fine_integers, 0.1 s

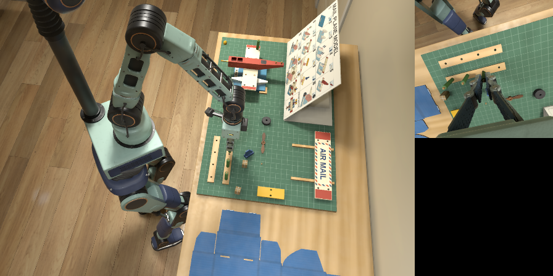R 326 -177 947, 0 0 -100, 56 83 0, 11. Base. Camera -35 -756 2176, 21 45 -87, 90 -44 -1
32624,-17670,94735,-9200,-30028,19,1084,0,0,0

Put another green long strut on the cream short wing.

34300,-15284,97035,-9193,-30016,16,719,-24,-12,0
